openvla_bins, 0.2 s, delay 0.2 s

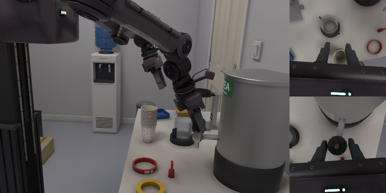R 177 92 807, 38 86 33, 20 27 -94, 50. L 73 -47 1025, 37 92 11, -31 24 -92, 36. Base. Camera 475, 3 -96 -26

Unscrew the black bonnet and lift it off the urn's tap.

128 128 128 125 208 151 115 128 128 128 128 128 128 84 128 128 128
